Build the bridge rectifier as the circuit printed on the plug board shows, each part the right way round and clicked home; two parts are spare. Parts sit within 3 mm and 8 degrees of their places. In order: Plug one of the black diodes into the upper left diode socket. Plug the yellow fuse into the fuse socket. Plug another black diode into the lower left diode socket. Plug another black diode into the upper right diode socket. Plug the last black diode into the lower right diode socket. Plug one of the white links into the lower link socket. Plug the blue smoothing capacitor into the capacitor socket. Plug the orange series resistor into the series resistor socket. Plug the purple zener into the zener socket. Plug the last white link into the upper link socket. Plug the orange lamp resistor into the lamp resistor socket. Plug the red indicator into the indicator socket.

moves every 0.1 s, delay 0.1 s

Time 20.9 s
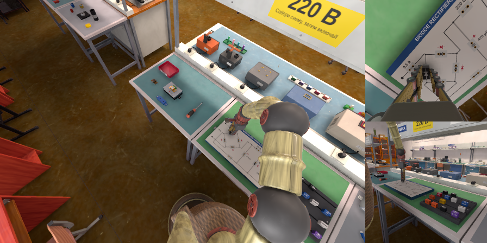C564 R590747356500600501500501400019e572594294

R499512496
R499512496
R499512495
hold
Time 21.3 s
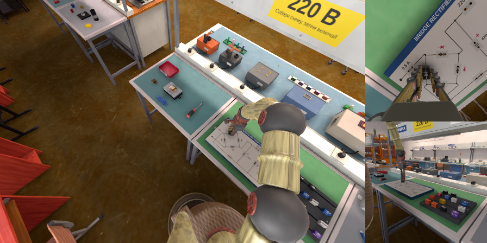C564 R590750357500600501500501400019e572596296

hold
R499505496
R499499497
R499496498
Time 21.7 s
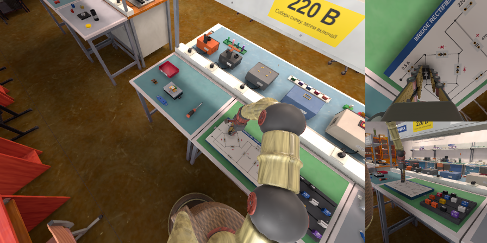C564 R590750357500600501500501400019e572597296

R499495498
hold
hold
R499497498500500500513
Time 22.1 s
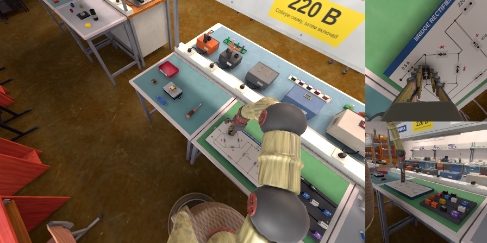C564 R589749355500600500500500400019e571596294

R499500498
hold
hold
R500499499
